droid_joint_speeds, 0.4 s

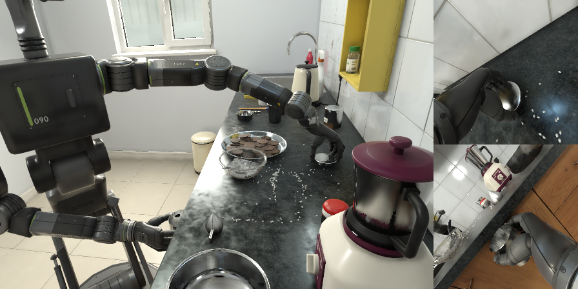R joints 11 1 -57 75 -137 -8 -126, 364 220 854, 3 100 -9, 100 -3 0, 68, tips 15 6 125, 21 88 126, 4 89 125, -12 89 121, -28 89 109. L joints 83 67 -109 44 -101 41 -132, 476 739 932, 1 -1 -100, -54 -84 1, 72, tips 14 -2 124, 22 -89 125, 4 -89 125, -13 -82 121, -28 -84 109. Torso joints 369. Camera 980 -40 1410, -76 50 -42, 57 82 -6

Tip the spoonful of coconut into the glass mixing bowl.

[0.00, 0.00, 0.00, 0.00, 0.00, 0.00, 0.00, 0.44, 0.000, 0.000, 0.000, 0.000, 0.000, 0.000, 0.000, 0.000, 0.000, 0.000, 0.000, 0.000, 0.000, 0.000, 0.000, 0.11, 0.12, -0.08, 0.47, -0.38, 0.10, 0.49, 0.41, 0.000, 0.000, 0.000, 0.000, 0.000, 0.000, 0.000, 0.000, 0.000, 0.000, 0.000, 0.000, 0.000, 0.000, 0.000, 0.000]
